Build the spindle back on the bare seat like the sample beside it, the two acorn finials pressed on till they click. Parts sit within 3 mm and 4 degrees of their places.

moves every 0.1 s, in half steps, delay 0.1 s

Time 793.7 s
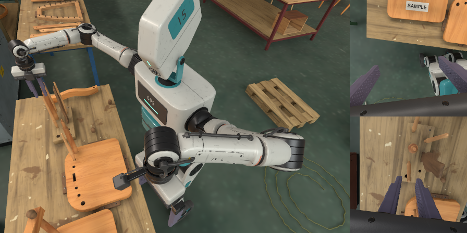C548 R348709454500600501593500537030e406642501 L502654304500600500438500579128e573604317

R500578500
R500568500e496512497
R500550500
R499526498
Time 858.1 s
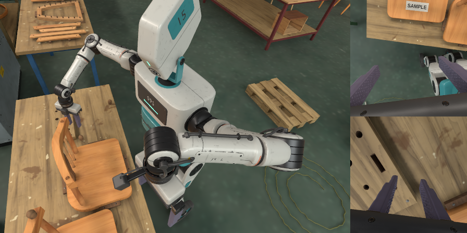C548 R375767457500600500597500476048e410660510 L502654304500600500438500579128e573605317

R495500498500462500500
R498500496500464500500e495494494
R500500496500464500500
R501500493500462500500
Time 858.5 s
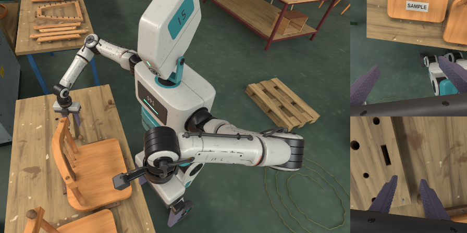C548 R373767456500600500600500505048e410660509 L502654304500600500438500579128e573604317

R504500491500462500500
R507500487500462500500
R511500486500462500500
R511500483500462500500
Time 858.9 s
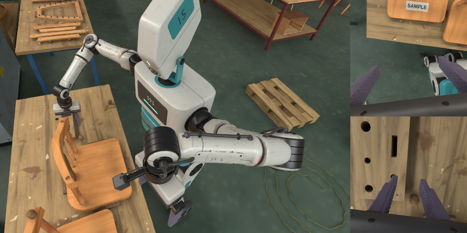C548 R374767454500600500594500534048e409660508 L502654304500600500438500579128e573604317

R513500482500462500500
R515500481500464500500
R518500478500464500500
R519500477500462500500
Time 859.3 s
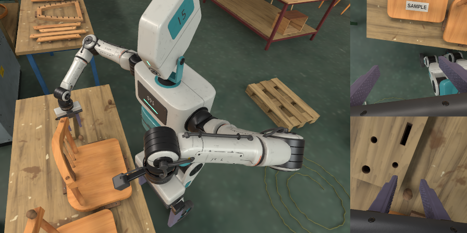C548 R377767450500600500580500560048e408660507 L502654304500600500438500579128e573604317

R519500477500462500500
R521500476500462500500e490496485
R519500477502464499500
R518498478500466500500
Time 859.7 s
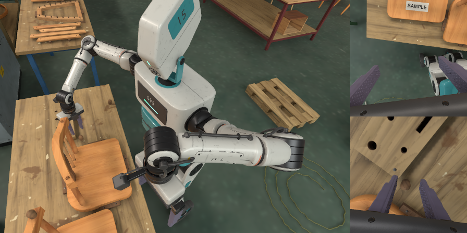C548 R382767445500600500559500581048e407660504 L502654304500600500438500579128e573604317

R515500481500472500500
R510500488500480500500
R506500495
R502500499500498500500
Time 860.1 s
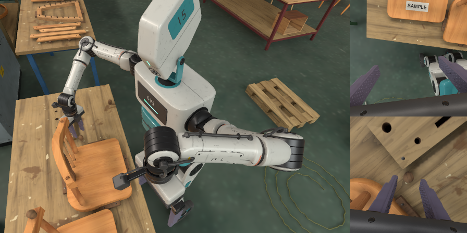C548 R385766441500600500540500592048e405660502 L502654304500600500438500579128e573605317

hold
hold
R500526500
R500550500
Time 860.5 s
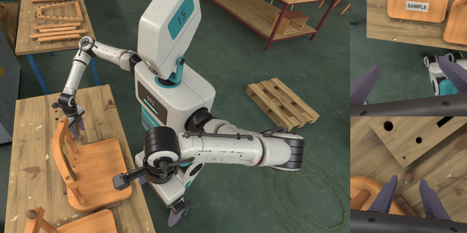C548 R385767441500600500539500592048e405660502 L502654304500600500438500579128e573605317

R502556499
R502548499
R500528500500502500500
hold
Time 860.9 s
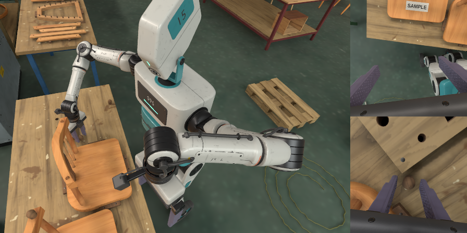C548 R385778441500600500539500592048e403664497 L502654304500600500438500579128e573605317

R500500500500500500500
R500500500500500500460
R500500500500500500460
R500500500500500500460
R500500500500500500460
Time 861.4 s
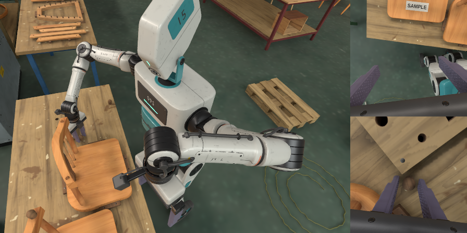C548 R385779441500600500540500592030e403664497 L502654304500600500438500579128e573605317

hold
hold
R500496500
R500474500
R500448500
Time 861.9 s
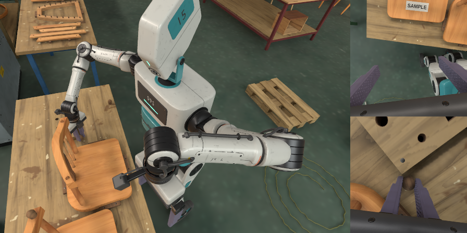C548 R385778441500600501540499592025e403664497 L502654304500600500438500579128e573605317

R500428500500506500500e510472524
R500416500502512499500e512466528
R500406500502518499500
R501398497502522499500
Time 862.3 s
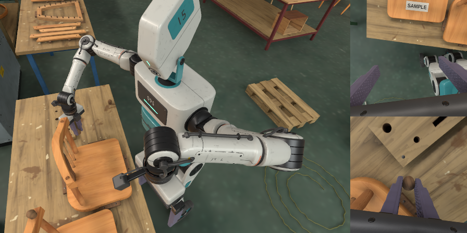C548 R385761441500600500546500589025e405658502 L502654304500600500438500579128e573605317

R501394497500524500500
R501394497500526500500
R499394498501526497500
R499394498501526497500
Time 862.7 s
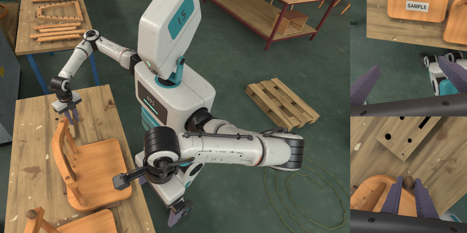C548 R385737440500600500562500579025e410654509 L502654304500600500438500579128e573605317

R501394497502524499500
R501396497502524499500
R501398493500528500500e498470492
R500404487500530500500
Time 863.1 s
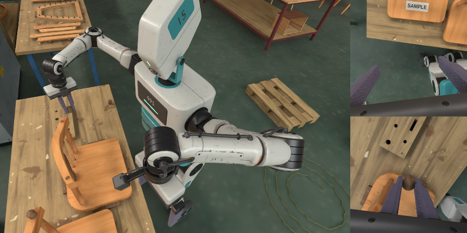C548 R385713440500600500576500565025e411651510 L502654304500600500438500579128e573605317

R502420468502528499500
R502442447502524499500
R502468425500522500500
R504490411498522501500
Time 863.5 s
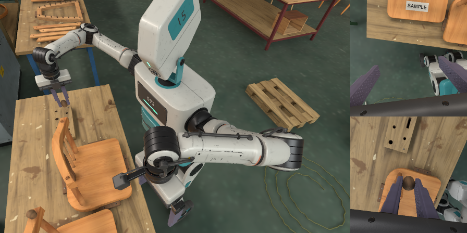C548 R386697431500600501588499548025e407643503 L502654304500600500438500579128e573605318

R503502422498518501500
R501502445498514501500
R500502473
hold
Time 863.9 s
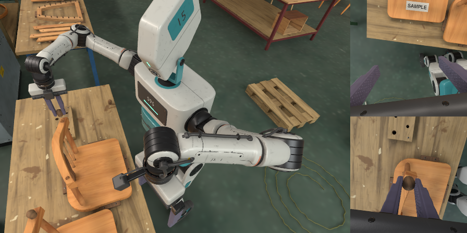C548 R386697416500600501593499537025e402638489 L502654304500600500438500579128e573605318

R500500500
hold
R502500499
R504502491
R509504482
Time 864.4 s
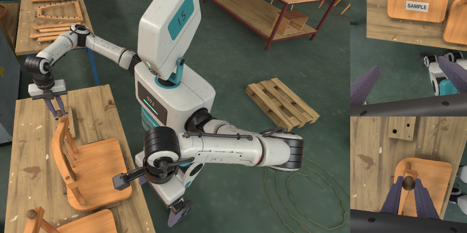C548 R386697416500600500593500537025e402638488 L502654304500600500438500579128e573605318

R507506483
R503508489
R502512495
R502514499
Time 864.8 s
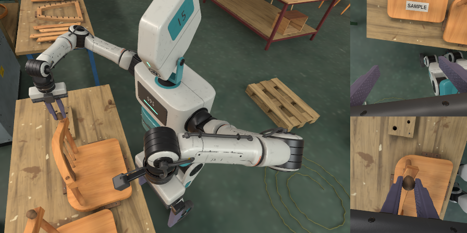C548 R388699412500600501593500537025e401638486 L502654304500600500438500579128e573605318

R500516500
R500518500
R501520502
R501518502
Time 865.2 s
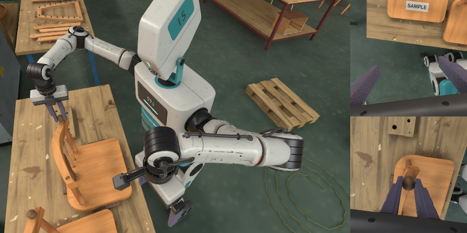C548 R388702412500600501593500537025e401639486 L502654304500600500438500579128e573605318

R500516500
R498522501
R499524503
hold
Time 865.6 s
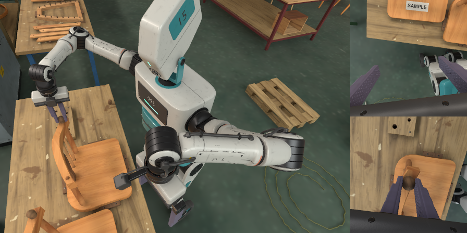C548 R388704412499600500593501537025e400640486 L502654304500600500438500579128e573605318

hold
R498512505
R498502505501500497517
R498500505
hold
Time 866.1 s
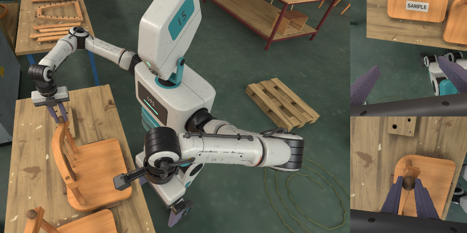C548 R388704412500600500593500537025e401640486 L502654304500600500438500579128e573605318

hold
R500500500502500499504
hold
R499496498500500500500
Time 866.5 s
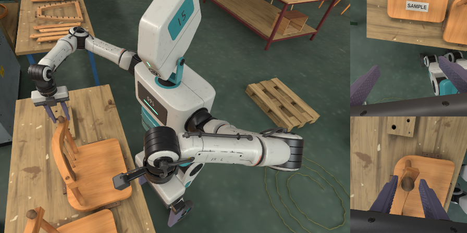C548 R388704413501600501593499537046e400640486 L502654304500600500438500579128e573605318

R500472500
R501448502e504476500
R502440508
R504444516500500500503
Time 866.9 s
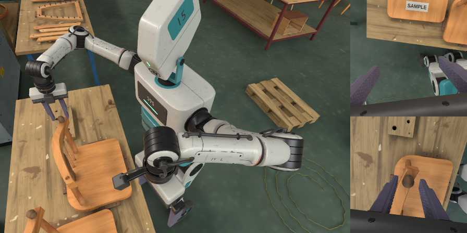C548 R388698413501600500593499537046e401638486 L502654304500600500438500579128e573605318

R509472536
R513502556
R516532571
R518554579
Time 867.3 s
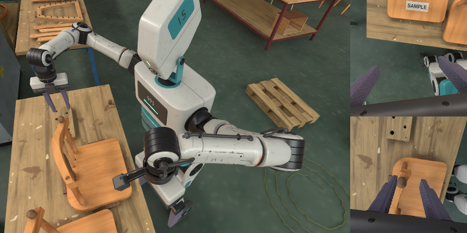C548 R390691421500600500593500537049e403637493 L502654304500600500438500579128e573604317

R519564582
R519564585
R519564585
R521566586
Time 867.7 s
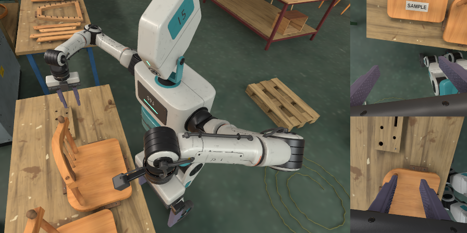C548 R394704439500600500593500537049e411648511 L502654304500600500438500579128e573604317

R521566586
R519564585
R519564585e584546558
R519564587e590546553
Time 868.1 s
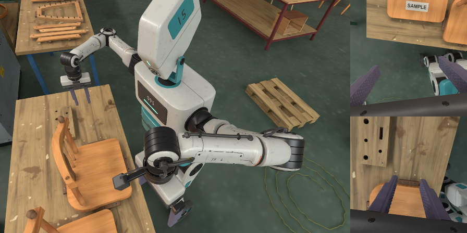C548 R398719458501600500593500537049e427658527 L502654304500600500438500579128e573604317

R520564584e592538545
R520564584e593528538
R519564585e591520530
R519564587e587514521
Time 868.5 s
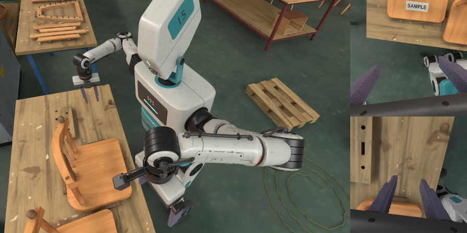C548 R403734477501600499593500537049e448667537 L502654304500600500438500579128e573605317

R519564587e582506516
R519564585501500502500e574504509
R519564585e568504506
R520564584e557500502
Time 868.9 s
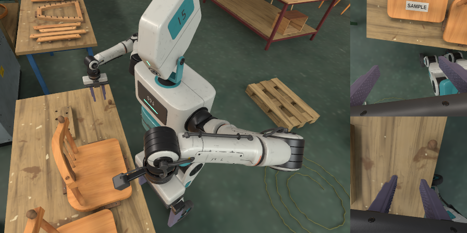C548 R407748496500600500593500537049e466669540 L502654304500600500438500579128e573605317

R519562582e539486502
R518558579e524476503
R514546563e508476503
R511532544e499476503
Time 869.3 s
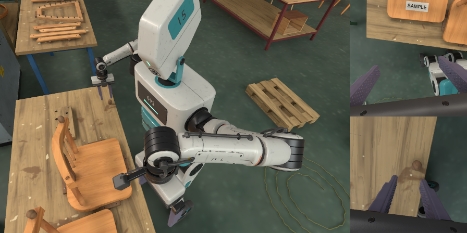C548 R411762514500600500593500537049e476667541 L502654304500600500438500579128e573605317

R505516522e496484502
Re494490501
hold
hold
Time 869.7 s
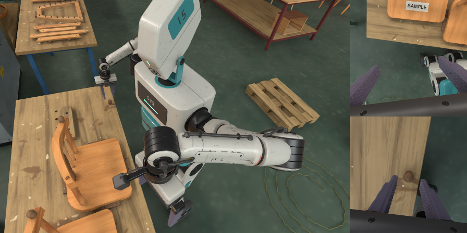C548 R413767520500600500593500537049e475663542 L502654304500600500438500579128e573605317

hold
hold
R500526500
R500550500502500499500e481520498
R499554498e479524497
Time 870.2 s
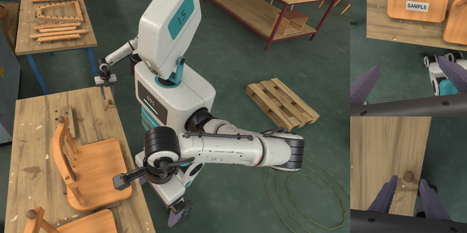C548 R413769520500600500593500537049e474663542 L502654304500600500438500579128e573605317

R499546498e479516497
R502526499e490510498
R500508500
hold
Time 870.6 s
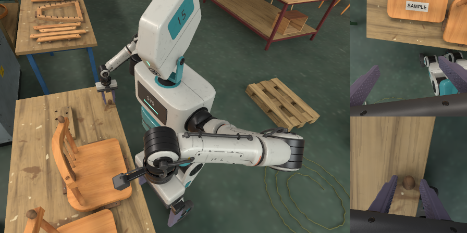C548 R413778520500600501593499537049e470667541 L502654304500600500438500579128e573605317

R500500500500500500460
R500500500500500500460
R500500500500500500460
hold
hold
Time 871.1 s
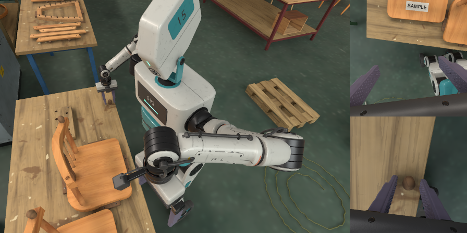C548 R413779520500600501593499537042e470668541 L502654304500600500438500579128e573605317

R500498500500500500469
R500494500
R502474499
R502454495
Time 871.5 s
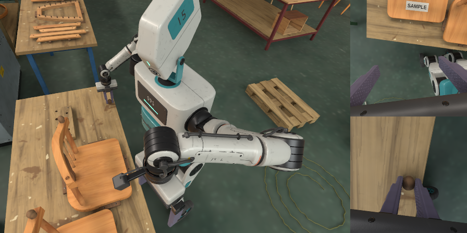C548 R413777520500600501593499537026e470667541 L502654304500600500438500579128e573605318

R502446477e514484502
R502446456e512492501
R504452433e496496500
R506456414e478494500
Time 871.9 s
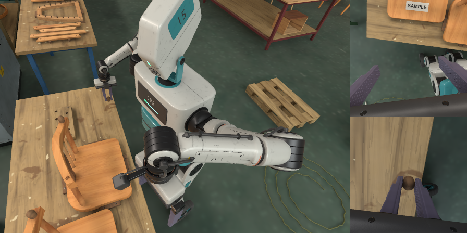C548 R413765513500600501593500537026e473664542 L502654304500600500438500579128e573604317

R503456404e466502499
R504458402e456506498
R505458401e443506493
R506456402e431504488
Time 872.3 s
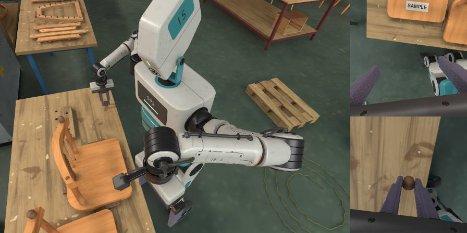C548 R414756492500600501593499537026e466664541 L502654304500600500438500579128e573605317

R505456403e419502483
R504456402e409502475
R505456401
R506456402
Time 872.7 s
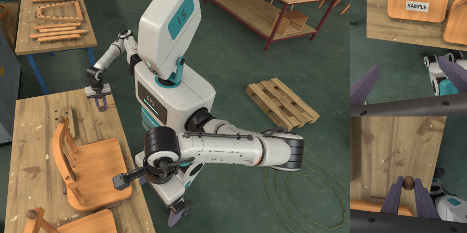C548 R415746470500600501593499537026e448664537 L502654304500600500438500579128e573605317

R506458402
R505458401
R505456401
R505454401
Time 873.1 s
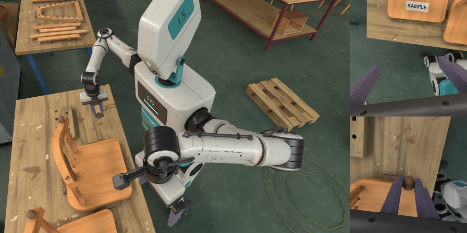C548 R417736448500600502593499537026e423658524 L502654304500600500438500579128e573605318

R505456401e422448396
R505456401e437444393
R506456402
R506456402
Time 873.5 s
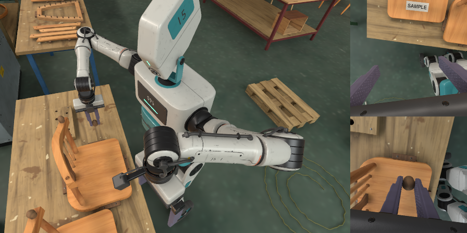C548 R418726426500600502593499537026e405647501 L502654304500600500438500579128e573604318

R504456402
R505456401
R506456402
R506456402e500466408
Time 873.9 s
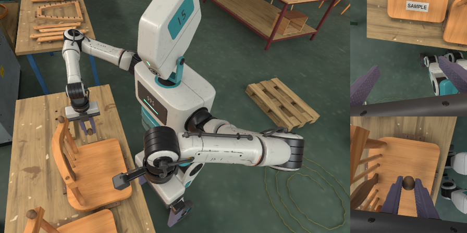C548 R419716404501600502593499537026e399638477 L502654304500600500438500579128e573604318

R505456403e507468409
R505456403e513472410
R505456403
R504458402
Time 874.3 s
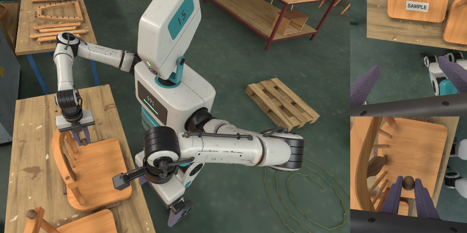C548 R420706383501600502593499537026e400631456 L502654304500600500438500579128e573605318

R502460402
R497464401
R483476401
R472492409
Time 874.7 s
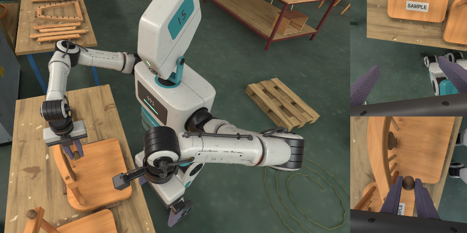C548 R420697360501600502593499537026e406629436 L502654304500600500438500579128e573604318

R468502429
R473504451
R484504477
hold
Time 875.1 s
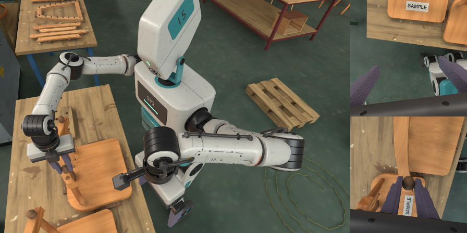C548 R415697346501600502593499537026e413632421 L502654304500600500438500579128e573605318

hold
hold
R502502490
R506504481
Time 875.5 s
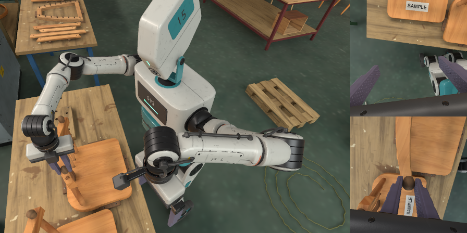C548 R414697346500600501593499537026e413632421 L502654304500600500438500579128e573605317

R507506483
R503508489
R500510496
R499514498
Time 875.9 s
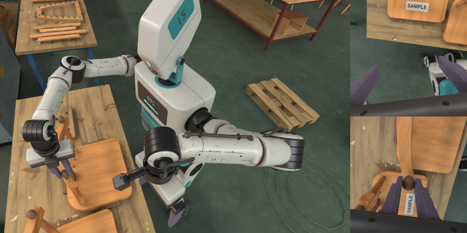C548 R416699343500600501593499537026e416633417 L502654304500600500438500579128e573605317

R500516500
R500518500
R500520500
R500518500
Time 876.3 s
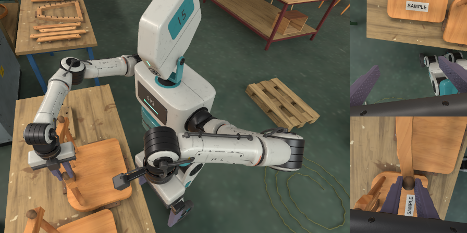C548 R416703343500600501593499537026e415635417 L502654304500600500438500579128e573605317

R500516500
R500522500
R498524501
hold
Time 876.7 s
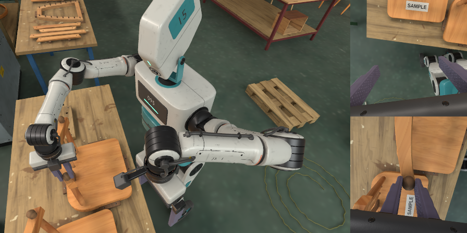C548 R416703343500600500593500537026e415636417 L502654304500600500438500579128e573604317

hold
R498512501502500499517
R498502501502500499521
R500500500
hold
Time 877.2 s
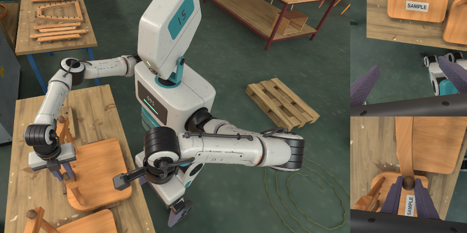C548 R415703343500600501593499537026e415636417 L502654304500600500438500579128e573605317

hold
R500496500
R500476500
R500452500500500500514
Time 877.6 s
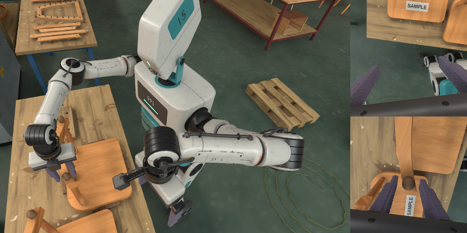C548 R416703343500600501593499537047e415636417 L502654304500600500438500579128e573605318

R503434505
R508424512
R517422525
R526428538498500501500
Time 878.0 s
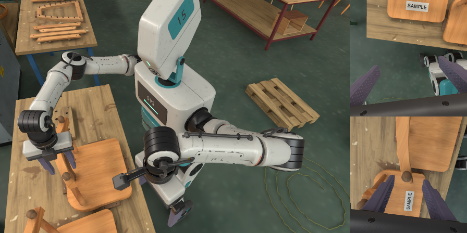C548 R417688345500600501593499537061e417630418 L502654304500600500438500579128e573605318

R523444536e496460536
R518464527
R509484513
R502496504
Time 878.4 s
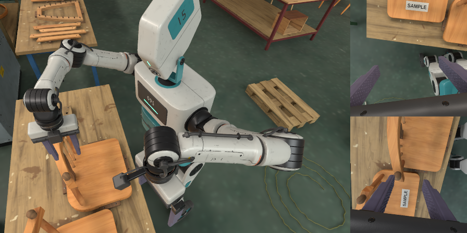C548 R421677351500600500593500537061e416621425 L502654304500600500438500579128e573605318

hold
hold
hold
hold
